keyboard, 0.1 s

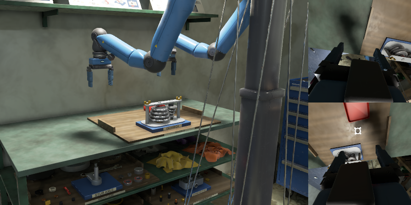R 73 218 1734, 0 100 -1, 82 1 57, 94. L -255 231 1421, 0 100 -1, 82 1 57, 94. Base. Camera 483, 0 22 98, 100 -1 0

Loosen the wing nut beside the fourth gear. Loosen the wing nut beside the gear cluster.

B -12 13 0.0
